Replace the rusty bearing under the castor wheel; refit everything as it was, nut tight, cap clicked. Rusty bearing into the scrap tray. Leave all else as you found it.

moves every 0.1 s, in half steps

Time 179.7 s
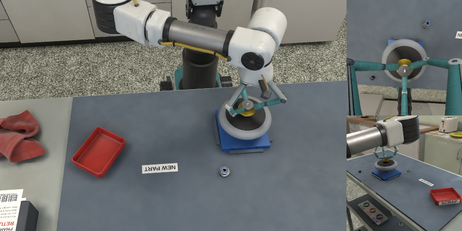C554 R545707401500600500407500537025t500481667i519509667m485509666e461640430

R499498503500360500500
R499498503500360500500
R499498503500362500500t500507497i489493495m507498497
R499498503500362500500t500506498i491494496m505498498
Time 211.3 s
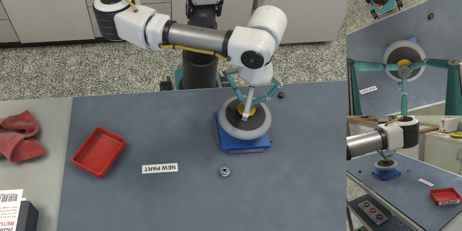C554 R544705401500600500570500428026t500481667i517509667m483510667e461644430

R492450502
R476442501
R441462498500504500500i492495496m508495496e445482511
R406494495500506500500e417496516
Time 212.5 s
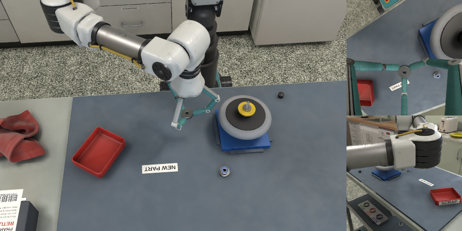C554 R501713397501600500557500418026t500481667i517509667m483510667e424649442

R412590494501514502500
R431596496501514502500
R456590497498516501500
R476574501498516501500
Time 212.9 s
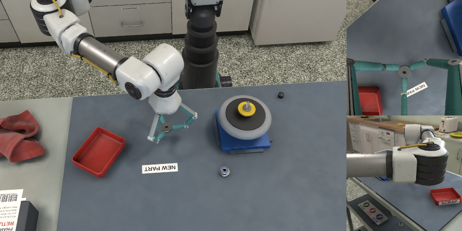C554 R488728396500600501550501414026t500481667i517509667m483510667e416656448

R492550502498512501500
R499532503e495510504
R501516502
hold
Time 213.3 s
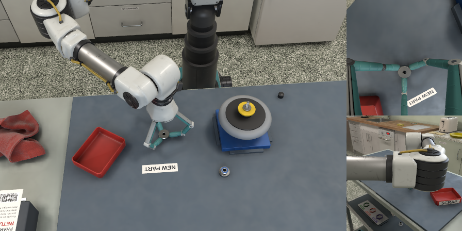C554 R486735396500600500546500411026t500481667i517509667m483510667e415658449

R503500501m508495496
Rt500507496i490495495m509494495
Rt500508496i489494495m510493495
Ri489494494m511493494
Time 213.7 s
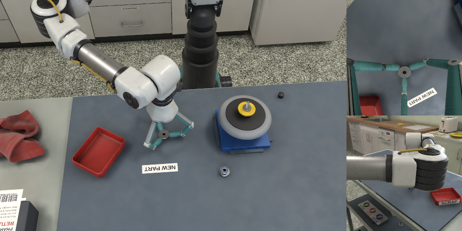C554 R486735396500600500546500411026t500481666i517510666m483510667e415658449

R503500501500502500500t500504499i495497498m506497498
R503500501500504500500t500500501i500500501m501500500
R503498501t500499500i501500500m499501500
R501498502500500500500t500498500i501501500
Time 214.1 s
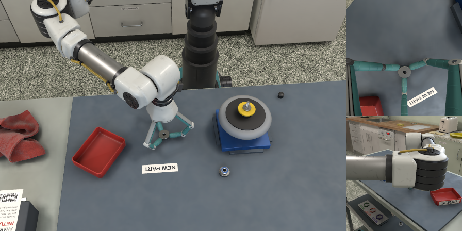C554 R487735396500600500544500410028t500481667i518510667m482511667e415658448

R502490504500498500500t500497500i502501500m498501500
R502476504t500497500i502501500m498501500
R502454504t500492500i507504500m493504500
R503428501t500493501m494503500
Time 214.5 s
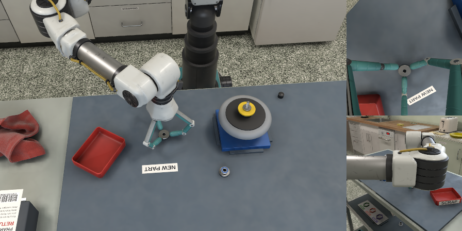C554 R487733396500600500545500411035t500476666i521512667m479513667e415657449

R503420501i504503500
R501428502
R502450504
hold
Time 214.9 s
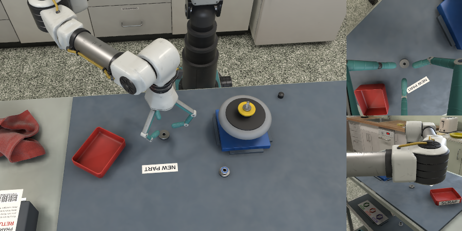C554 R487722396500600500545500411045t500471667i525515667m475515667e415653448

hold
hold
hold
R504478503t500497505i503501505m498501505
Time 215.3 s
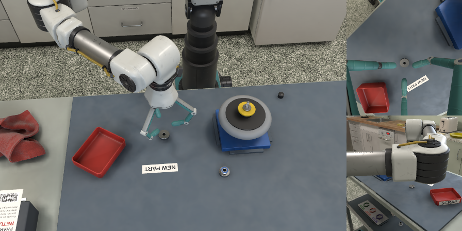C554 R487720396500600500545500411045t500471668i525515667m475515667e415653448

R505456502t500491520i507504520m493504520
R520422504t500486530i510506531m490506531
R536398505t500488523i511507524m489507524
R562384508t500488511i513508512m487508512e543446474
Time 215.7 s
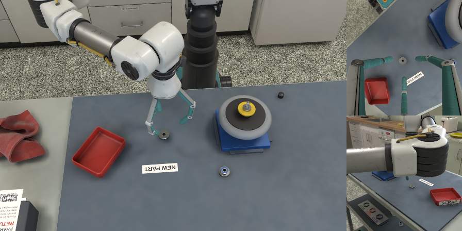C554 R490708396500600500545500411077t500455698i539523698m461523698e417649447

R585384510t500484503i514508503m486508503
R606396512t500480501i516509501m484509501
R622412513t500480500i516509500m484509500
R632426515t500482500i516509500m484509500
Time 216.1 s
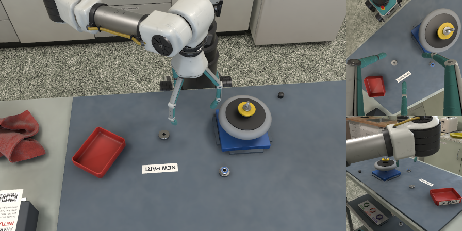C554 R507692397500600500545500411123t500431699i558534700m442534700e429640441

R638438517t500483500i516509500m484509500
R642450517t500483500i515509500m485509500
R644464516t500483500i515508500m485508500
R643488514i510506499m490506499
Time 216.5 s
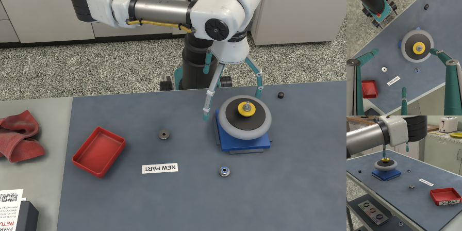C554 R529684400500600500545501411170t500408699i579546700m421546700e448634434

R631518513m495503500
R595566511i501501500e564526484
R553606508
R517626503
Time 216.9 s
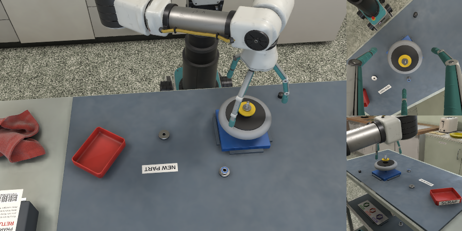C554 R544695401499600500545501411175t500406699i582547699m418547700e462636431

R504624503
R501598502
R502570504
R502540504
